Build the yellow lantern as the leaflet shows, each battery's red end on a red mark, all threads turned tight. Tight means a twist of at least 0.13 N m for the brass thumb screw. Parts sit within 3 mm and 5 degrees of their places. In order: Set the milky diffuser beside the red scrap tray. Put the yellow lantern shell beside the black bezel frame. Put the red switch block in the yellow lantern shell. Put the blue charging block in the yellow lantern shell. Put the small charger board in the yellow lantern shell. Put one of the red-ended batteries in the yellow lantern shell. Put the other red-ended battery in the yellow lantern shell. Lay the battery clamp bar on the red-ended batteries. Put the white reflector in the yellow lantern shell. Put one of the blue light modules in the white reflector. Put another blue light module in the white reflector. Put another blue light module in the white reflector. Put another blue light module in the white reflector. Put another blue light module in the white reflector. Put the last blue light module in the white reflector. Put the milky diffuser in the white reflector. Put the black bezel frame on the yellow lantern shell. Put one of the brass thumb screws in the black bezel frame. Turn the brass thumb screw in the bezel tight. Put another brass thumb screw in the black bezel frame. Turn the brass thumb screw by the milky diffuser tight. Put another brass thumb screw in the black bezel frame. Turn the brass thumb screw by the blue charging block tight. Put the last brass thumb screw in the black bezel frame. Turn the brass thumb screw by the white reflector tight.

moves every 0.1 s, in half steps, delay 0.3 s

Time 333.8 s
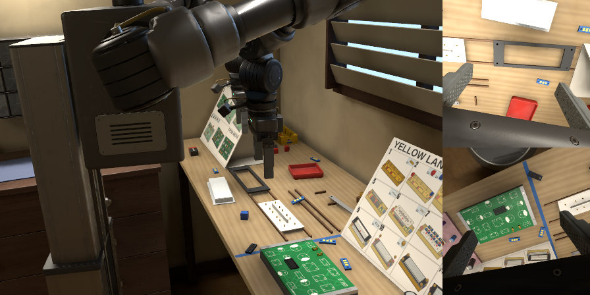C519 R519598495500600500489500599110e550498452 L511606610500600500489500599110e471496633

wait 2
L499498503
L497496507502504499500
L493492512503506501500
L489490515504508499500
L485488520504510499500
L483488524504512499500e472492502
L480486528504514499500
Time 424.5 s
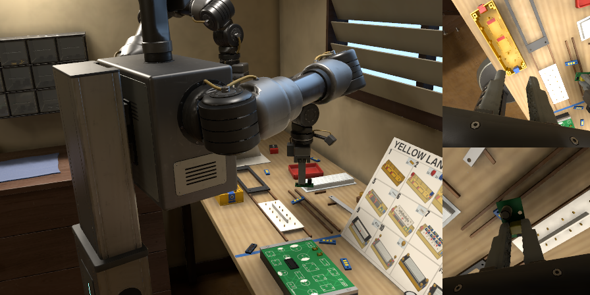C519 R551640571500600500485500401015e565548515 L500585609501600500592499461029e444502635

R499498498 B475498575
B477498567
B481499557
B485499546
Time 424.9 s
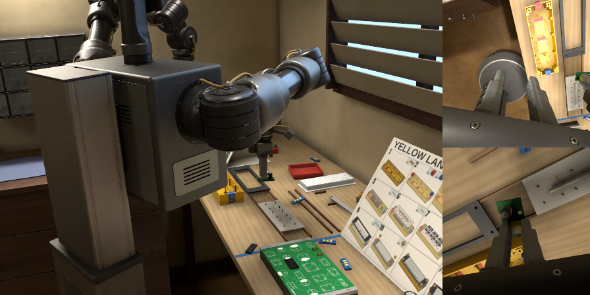C519 R518640585500600500510500401015e543548537 L459585610501600500599499485029e394503619

L507500500 B489499533
R506502501 B493499519
hold
R506502498 L506500501
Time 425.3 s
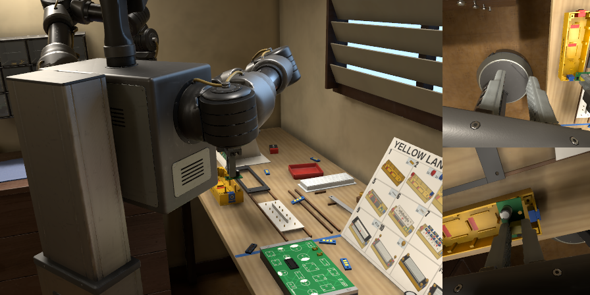C519 R497640590500600500525500403015e531548546 L434585605501600500600499501029e372503605

hold
R502500499
hold
hold
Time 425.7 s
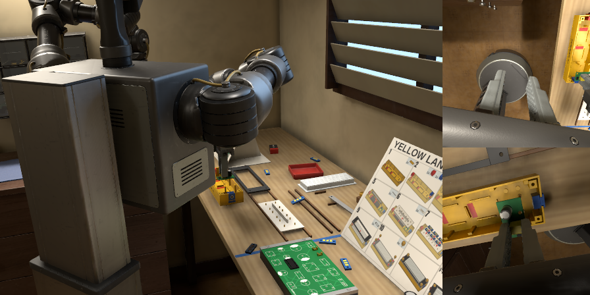C519 R494640590500600500528500404015e530548546 L431585604501600500600499503029e370502604

hold
hold
R501522502
R501542504
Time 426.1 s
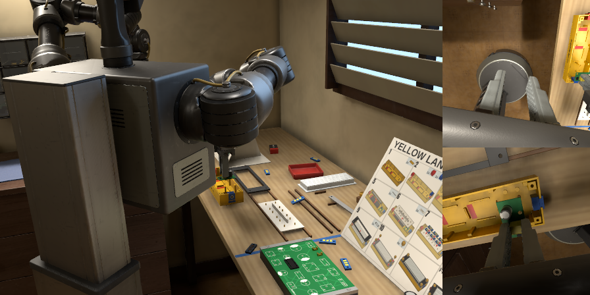C519 R495640590500600500527500404015e530548546 L432585604501600500600499503029e371502604

R499552503
R499542503
R501526502
R500512500
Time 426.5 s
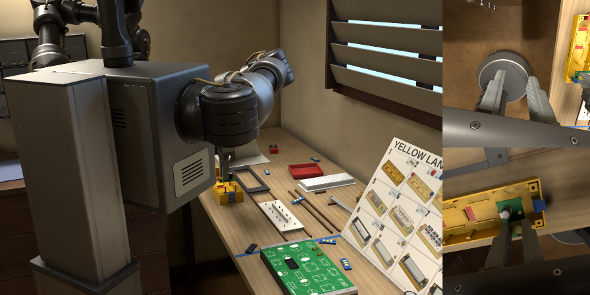C519 R495645591499600500527500404015e529553546 L432585604501600500600499503029e371502604

hold
hold
hold
R502500499503500501500
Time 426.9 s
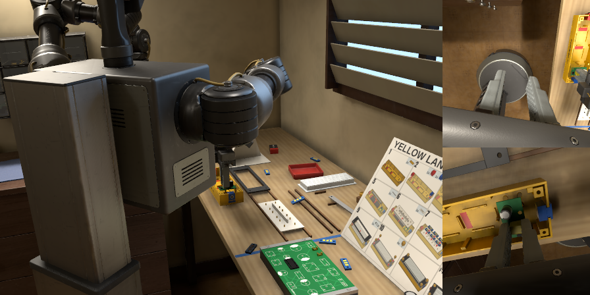C519 R495649591500600500527500404015e529555546 L432585604501600500600499503029e371502604

R502504496507500500500
R503506493513502501500
R503508493
R501510497506500501500
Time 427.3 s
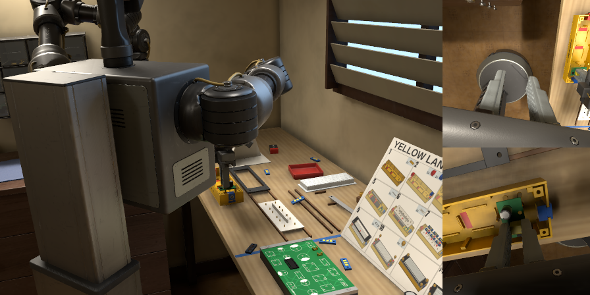C519 R495650591500600502527502404015e530555546 L432585604501600500600499503029e371502604

R500512500
R500514500
R500512500
R500512500
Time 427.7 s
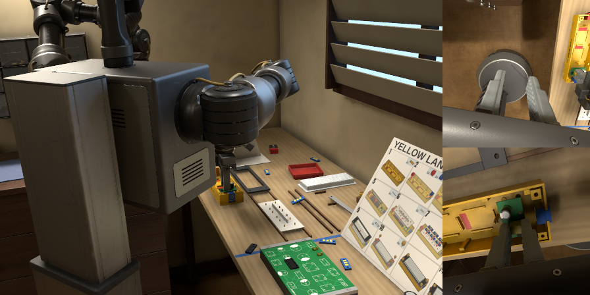C519 R495651590499600506527506404015e533556545 L432585604501600500600499503029e371502604

R500510500
R500508500
R500506500
hold
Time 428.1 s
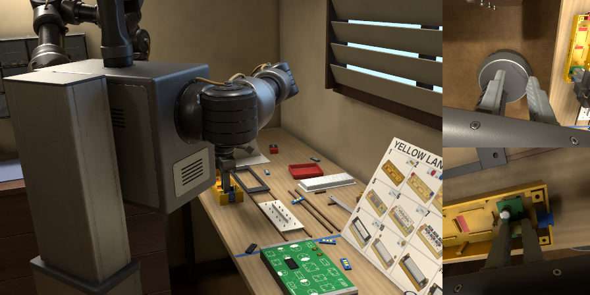C519 R495654590499600506527506404015e533558545 L432585604501600500600499503029e371502604

R500502500
hold
R500504500
R500508500
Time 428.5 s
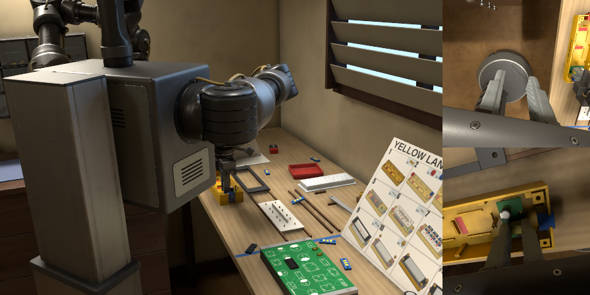C519 R495655590499600506527506404015e532559545 L432585604501600500600499503029e371502604

R501512497
R502512499
R502510499
R500504500
R500500500
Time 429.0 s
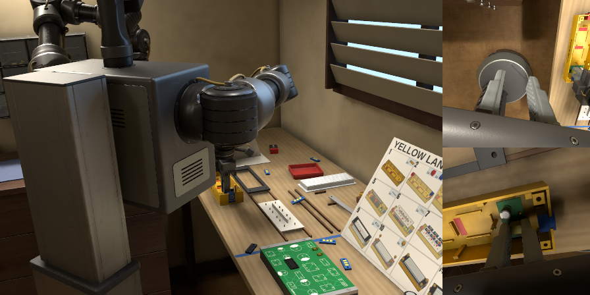C519 R495656590499600506527506404015e532560545 L432585604501600500600499503029e371502604

hold
hold
hold
hold
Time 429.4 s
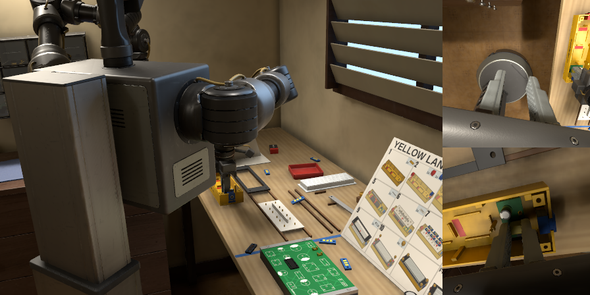C519 R495657590499600506527506404015e532560545 L432585604501600500600499503029e371502604

hold
R500500500500500500510
R500500500500500500504
hold
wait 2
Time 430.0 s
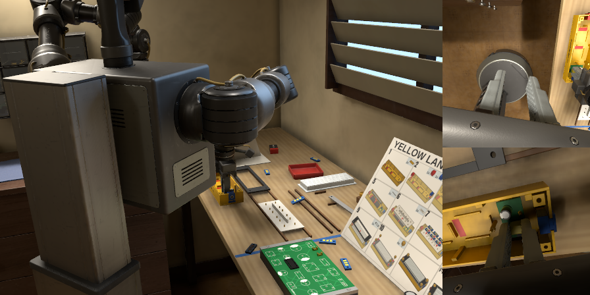C519 R495657590499600506527506404025e532560545 L432585604501600500600499503029e371502604

hold
R501472497
R502444496
R510416483
R523412463
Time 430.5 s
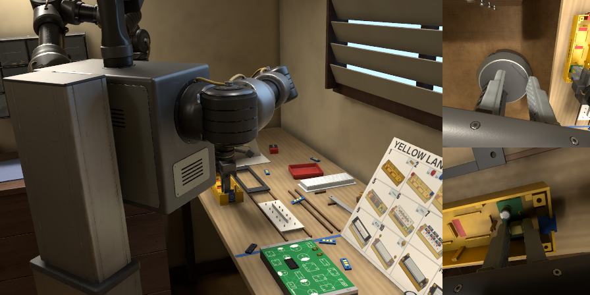C519 R495657590499600506527506404019e532560545 L432585604501600500600499503029e371502604

R542430427497500499500
R561454398e596454449
R573476377496500501500e601454438
R576482370496500501500e596452432
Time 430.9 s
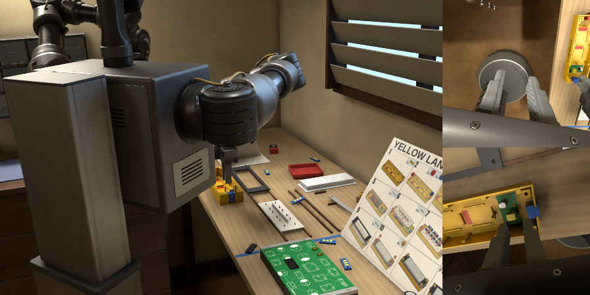C519 R499641584499600506527506404019e541549542 L432585605501600500600499503029e371502604

R577486368494500499500
R575486366494500499500
R577486368493500500500
R576486370
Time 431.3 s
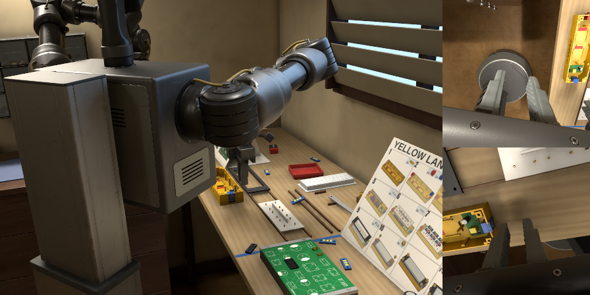C519 R512636561500600505527505404019e559541529 L432585604501600500600499503029e371502604

R569488382e572486407
R560490396496500501500
R545492421
R530494445
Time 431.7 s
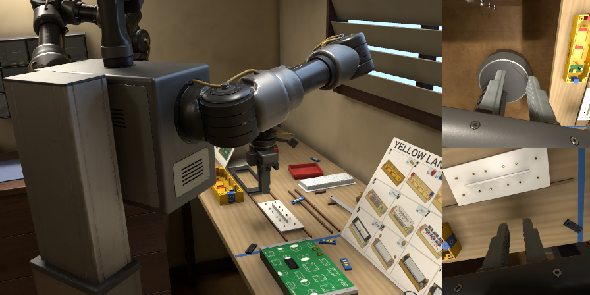C519 R525634540500600502527502404019e572539517 L432585604501600500600499503029e371502604

R516498470497500499500
hold
hold
R500500500
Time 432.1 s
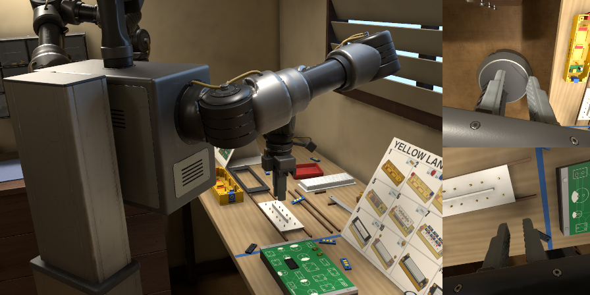C519 R532633526499600501527501404019e582538503 L432585604501600500600499503029e371503604

hold
B500500503
B500500513
B500500528
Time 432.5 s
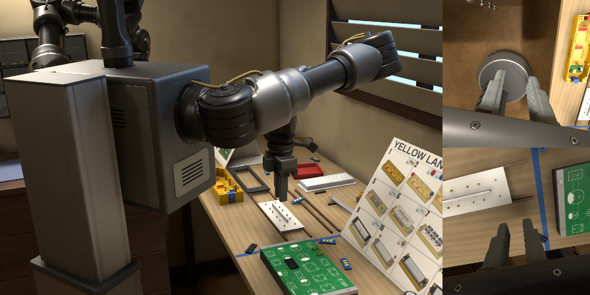C519 R533633526500600500527500404019e582538501 L432585604501600500600499503029e371503604

L496500501 B500500542
R497498502 B500500555
R497498502 B500500565
L497500499 B500500572
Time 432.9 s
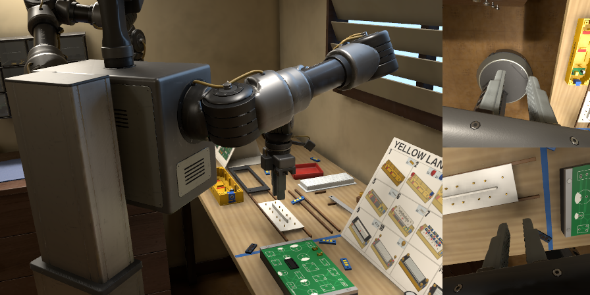C519 R530633532499600500533500406019e580538511 L424585604500600500600500509029e363503600

R498500501 B500500576
B501500578
B501500576
B501500572
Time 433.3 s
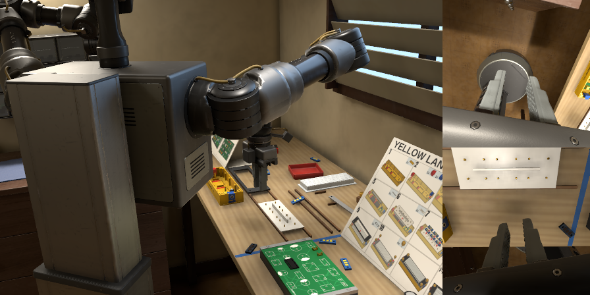C519 R516633549500600500552500414019e571538539 L398585598501600500596499529029e339503582

B501500566
B501500554
B501500543
R503500498 B501500529
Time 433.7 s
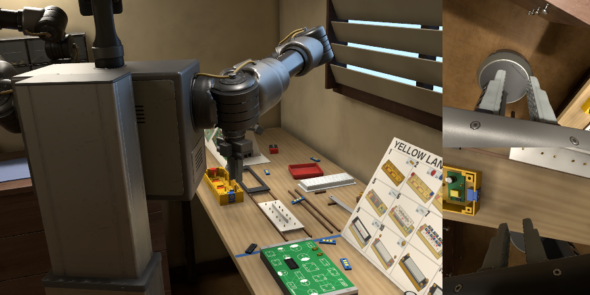C519 R502633563500600500567500425019e559538560 L376585589501600500589499546029e323503565

B501500514
R504500499 L504500502 B506500504
B515500500
L505500504 B528500502
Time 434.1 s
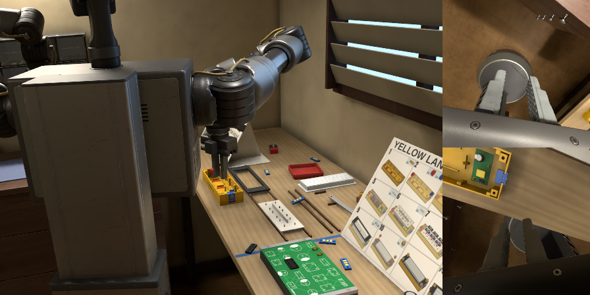C519 R491633569500600500575500433019e546538575 L364585581501600501583499556029e312503548

B539500507
B550501509
B557501509
B564501508
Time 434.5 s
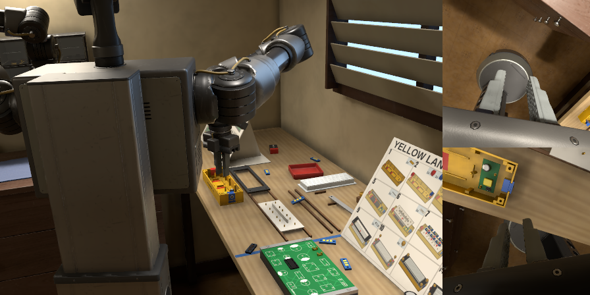C519 R494632578499600500573501432019e549538584 L367585592500600501584499555029e314503561

B568501506
B569502507
R501502502 B568502506
B563502504
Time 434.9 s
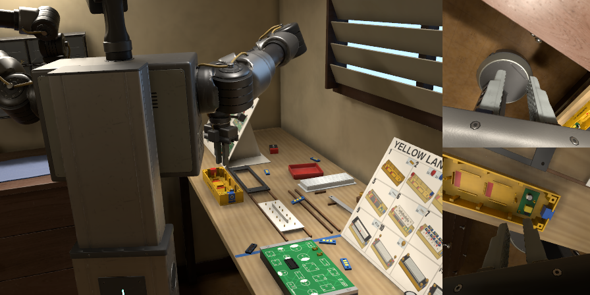C519 R494632604500600500574500433019e549538610 L366585617500600501583499555029e315503585

B557502501
B548502501
B538502499
B526501498
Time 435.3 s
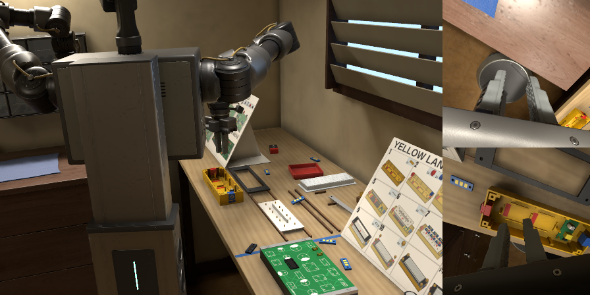C519 R493633631500600500575500434019e548538637 L365585643500600500583499556029e314503609

B514501496
B504501495
B499501490
B499501483
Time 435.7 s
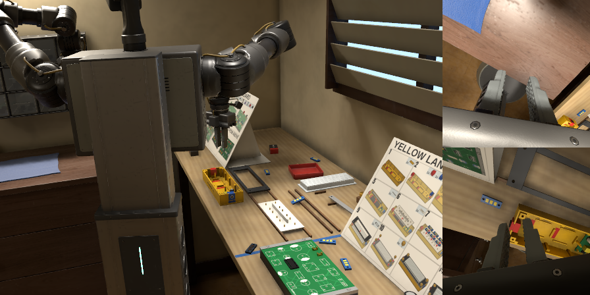C519 R493633643500600500575500434019e548538648 L366586655500600500583500556029e314503620

B500501475
L502502506 B500501467
B500501459
B500501452
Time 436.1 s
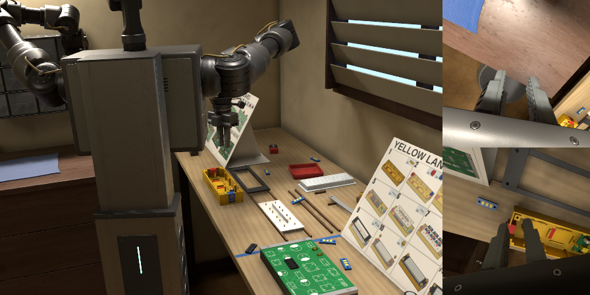C519 R496632640500600500573500431019e550538646 L369585656501600501584499554029e316503624

R502498496500502500500 L502498496 B500501446
B500501438
R502500499 L503500501 B500501433
B500501428
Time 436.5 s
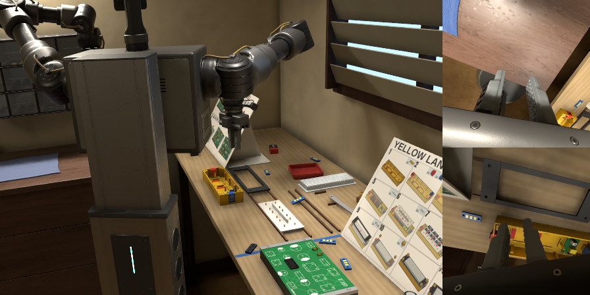C519 R509633632500600500562500422019e564538628 L385585665501600500591499541029e329503642

B500501424
R501500497 B500501421
B500501417
L502498499 B500501414
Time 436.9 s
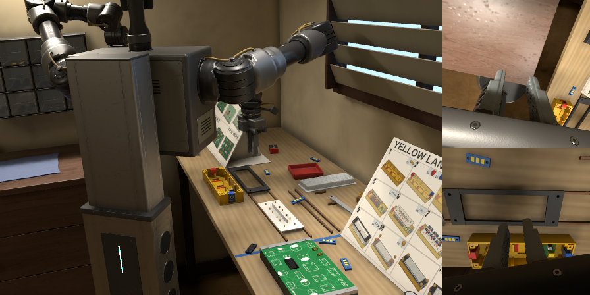C519 R522633618500600500547500412019e574538609 L406585673501600500597499524029e344503657

B501501413
B501501412
B501501412
B500501411
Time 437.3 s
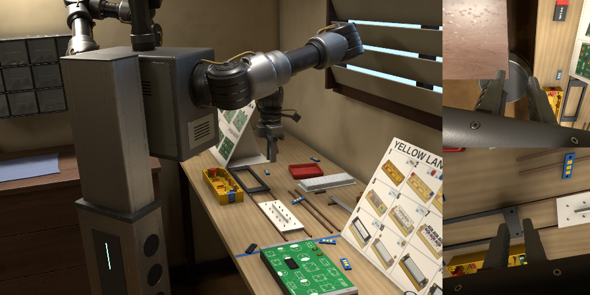C519 R536633596500600500524500403019e584538575 L437585677501600500600499501029e371503676

B500501415
B500502416
B501502420
B501502423
